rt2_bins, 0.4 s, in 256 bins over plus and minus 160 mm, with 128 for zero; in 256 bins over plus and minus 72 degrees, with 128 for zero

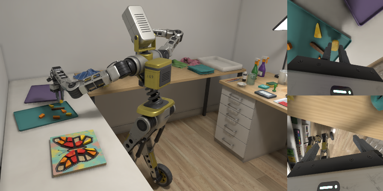R 321 -338 257, 0 0 -100, 0 -100 0, 110. L 514 354 50, 1 0 -100, -4 -100 0, 23. Base. Camera -872 1253 750, 54 -74 -39, -80 -60 1

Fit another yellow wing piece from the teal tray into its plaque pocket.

0 128 128 128 128 128 128 0 77 165 143 127 129 155 213 128 128 128
